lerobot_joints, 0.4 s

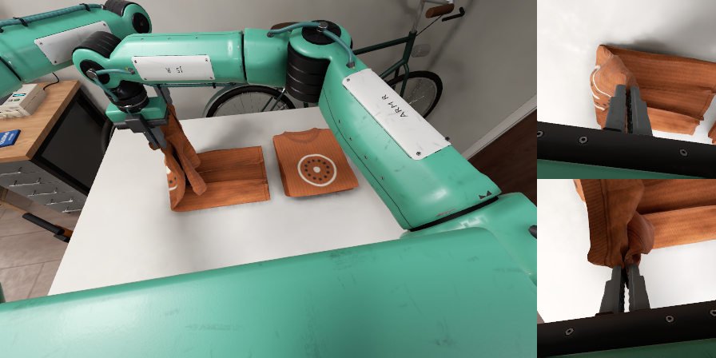R joints 98 -13 -93 68 -81 88 81, 535 225 268, 0 0 -100, 0 -100 0, 6. L joints 102 31 -103 70 101 -87 -142, 727 231 269, 0 1 -100, 1 -100 -1, 4. Torso joints 669. Base. Head -9 56. Camera 127 -8 648, 55 -9 -83, -15 -99 0
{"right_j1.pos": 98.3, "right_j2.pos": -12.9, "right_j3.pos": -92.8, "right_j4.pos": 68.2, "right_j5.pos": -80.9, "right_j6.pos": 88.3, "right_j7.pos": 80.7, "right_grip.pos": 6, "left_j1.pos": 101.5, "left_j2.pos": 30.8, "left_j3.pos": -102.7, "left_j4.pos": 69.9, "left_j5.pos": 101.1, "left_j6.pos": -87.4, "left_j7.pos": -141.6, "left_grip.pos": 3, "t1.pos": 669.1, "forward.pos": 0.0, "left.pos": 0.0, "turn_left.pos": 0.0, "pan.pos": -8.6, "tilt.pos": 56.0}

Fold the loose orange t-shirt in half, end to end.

{"right_j1.pos": 97.5, "right_j2.pos": -10.6, "right_j3.pos": -93.2, "right_j4.pos": 69.1, "right_j5.pos": -81.7, "right_j6.pos": 86.9, "right_j7.pos": 79.2, "right_grip.pos": 4, "left_j1.pos": 100.5, "left_j2.pos": 28.0, "left_j3.pos": -102.7, "left_j4.pos": 66.9, "left_j5.pos": 100.4, "left_j6.pos": -87.4, "left_j7.pos": -141.8, "left_grip.pos": 0, "t1.pos": 669.1, "forward.pos": 0.0, "left.pos": -0.2, "turn_left.pos": 0.0, "pan.pos": -8.6, "tilt.pos": 56.0}
